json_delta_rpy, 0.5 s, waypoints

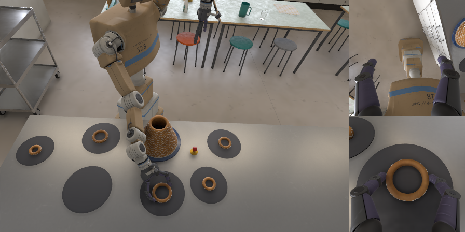R 554 -655 17, 70 -25 -67, -33 -94 0, 88, tips 0 -51 146, 0 54 146. L 398 71 413, 1 0 -100, 0 -100 0, 126, tips 0 75 146, 0 -74 147. Base. Camera 687 -969 994, -22 60 -77, 90 43 8

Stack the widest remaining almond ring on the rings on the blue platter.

{"right": {"position": {"x": 0.3, "y": -0.3, "z": 1.0}, "rotation": {"roll": 0.0, "pitch": 0.1, "yaw": 0.0}, "grip": 0.55, "thumb": {"thumb_x": 0.0, "thumb_y": 13.8, "thumb_z": -0.3}, "index": {"index_x": 0.0, "index_y": -27.3, "index_z": -1.3}}, "left": {"position": {"x": 0.1, "y": -0.4, "z": -0.1}}, "base": {"forward": 0.2, "left": 0.1, "turn_left": 0.0}}
